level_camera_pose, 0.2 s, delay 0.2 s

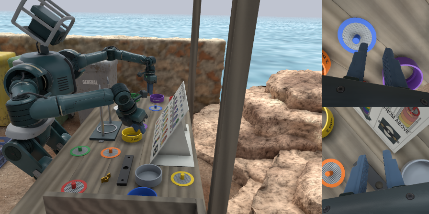R -77 447 882, 27 87 42, 84 0 -54, 24. L -64 503 1551, -1 100 0, -45 0 89, 25. Base. Camera 613, 1 37 93, 100 -2 0
R481612471527587542584500446024 L484626638499600500455500589025 B500500500

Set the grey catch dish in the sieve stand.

R480612470527586542584500446024 L484625638500600500455500589025 B509507499
